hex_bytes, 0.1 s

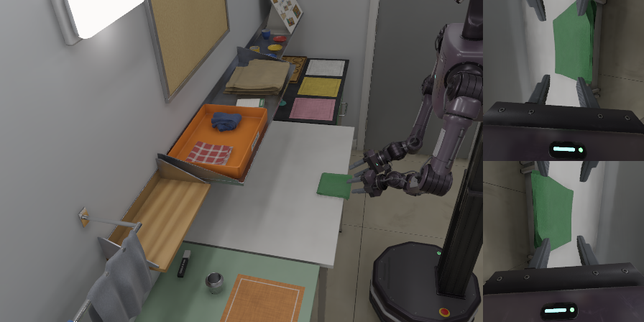R 418 1259 1561, -87 49 2, -49 -87 3, 44. L 387 1259 1456, -74 49 46, 42 87 -24, 45. Base. Camera 1324, -5 59 80, 100 8 0

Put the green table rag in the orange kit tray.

7E37AA7CC7757FD80C9177FD8537CF88E8047EA913800800800
